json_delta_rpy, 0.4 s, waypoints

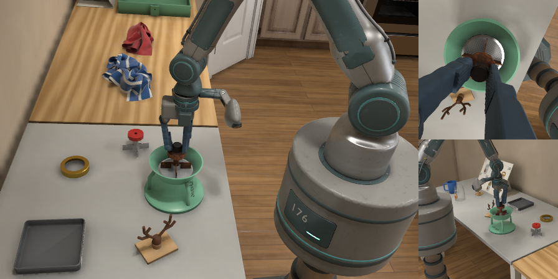R 281 -360 175, 1 1 -100, -79 61 0, 26. Base. Camera 870 352 920, -55 -57 -61, -77 63 10

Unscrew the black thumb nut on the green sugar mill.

{"arm": {"position": {"x": -2.4, "y": -10.4, "z": 0.2}, "rotation": {"roll": -0.7, "pitch": 0.4, "yaw": 50.8}, "grip": 0.00}}
